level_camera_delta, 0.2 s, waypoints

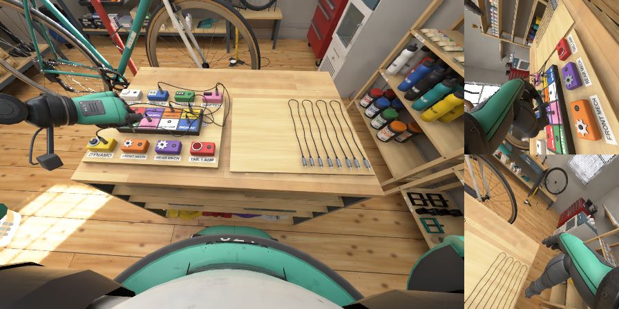R 327 41 436, 0 100 0, 5 0 100, 96, tips 15 -12 123, 21 106 124, 4 106 125, -13 107 122, -28 104 102. L -303 345 319, -9 85 52, -95 8 -31, 1, tips 19 -35 106, 19 -56 108, 7 -46 62, -10 -43 56, -22 -42 51. Base. Head 3 53. Camera 472, 0 86 51, 100 1 0

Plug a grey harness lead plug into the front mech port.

R501500501500500500500 L485525485501501501499t501494497i501506497m500500500r500500501l501500500 B500501500
